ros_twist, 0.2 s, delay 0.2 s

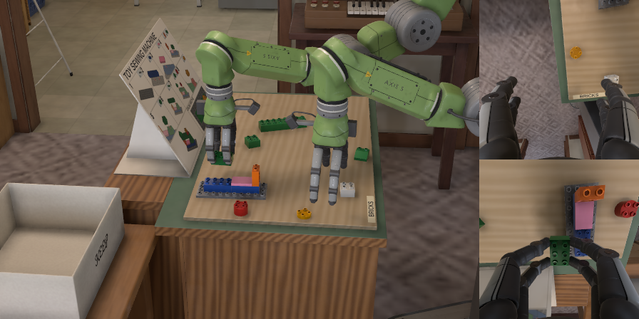R 628 -195 82, -1 -1 -100, 40 92 -1, 25, tips 18 -19 146, 18 22 146, -18 21 146, -18 -20 146. L 468 72 135, 0 0 -100, -51 -86 0, 126, tips 18 74 147, 18 -74 147, -18 -74 147, -18 74 147. Base. Camera 968 1285 891, -22 -85 -48, -97 26 -2

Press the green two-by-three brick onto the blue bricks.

right_twist: {linear: {x: 0.026, y: 0.043, z: -0.032}, angular: {x: 0.01, y: -0.01, z: 0.01}}
right_gripper: {position: 0.010}
right_thumb: {thumb_x: 0.000, thumb_y: 0.000, thumb_z: 0.000}
right_index: {index_x: 0.000, index_y: 0.000, index_z: 0.000}
right_middle: {middle_x: 0.000, middle_y: 0.000, middle_z: 0.000}
right_ring: {ring_x: 0.000, ring_y: 0.000, ring_z: 0.000}
left_twist: {linear: {x: 0.001, y: 0.002, z: -0.001}, angular: {x: 0.00, y: 0.00, z: 0.00}}
left_gripper: {position: 0.126}
left_thumb: {thumb_x: 0.000, thumb_y: 0.000, thumb_z: 0.000}
left_index: {index_x: 0.000, index_y: 0.000, index_z: 0.000}
left_middle: {middle_x: 0.000, middle_y: 0.000, middle_z: 0.000}
left_ring: {ring_x: 0.000, ring_y: 0.000, ring_z: 0.000}
cmd_vel: {linear: {x: 0.000, y: 0.000}, angular: {z: 0.00}}
